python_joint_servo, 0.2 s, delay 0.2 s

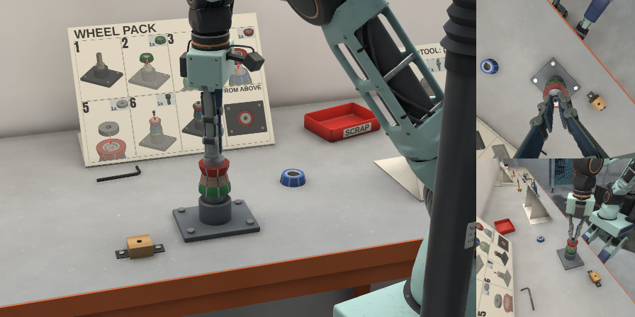R joints -60 31 -59 93 27 72 127, 498 148 159, 0 0 -100, -76 65 0, 11. Torso joints 305. Camera -646 710 734, 80 -43 -43, -47 -88 -1
arm.servo_j([-1.042, 0.538, -1.021, 1.626, 0.474, 1.249, 2.214])
arm.gripper.move(0.011)
torso.move(0.305)

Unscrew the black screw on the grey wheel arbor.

arm.servo_j([-1.030, 0.526, -1.001, 1.629, 0.459, 1.242, 2.140])
arm.gripper.move(0.000)
